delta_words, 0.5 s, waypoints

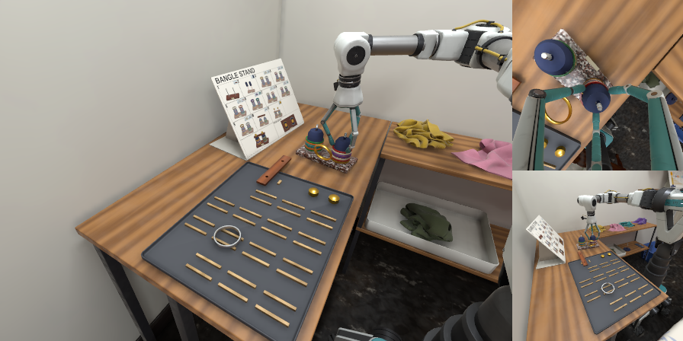R 300 406 761, 15 99 7, 93 -11 -36, 56, tips 0 -35 199, 25 17 195, -35 16 200. Camera 485, 1 56 83, 100 -1 0

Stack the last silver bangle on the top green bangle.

R left 3 near 3 tipleft 1 open 16t500492500i510504503m496505500
